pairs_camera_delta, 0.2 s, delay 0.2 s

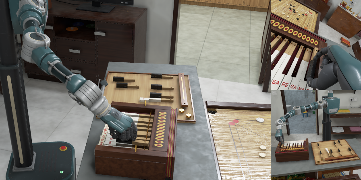R -43 171 1364, 4 79 62, 97 13 -22, 34, tips 16 14 124, 22 83 126, 6 44 75, -10 40 66, -21 39 59. Base. Camera 960, 2 -87 -49

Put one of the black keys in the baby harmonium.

position x=+0 y=+4 z=+2 grip=-15 thumb thumb_x=+0 thumb_y=+9 thumb_z=-1 index index_x=+0 index_y=-8 index_z=-1 middle middle_x=+0 middle_y=+0 middle_z=+0 ring ring_x=+0 ring_y=+1 ring_z=+0 little little_x=+0 little_y=+0 little_z=+0 | base forward=+0 left=+0 turn_left=+0.0
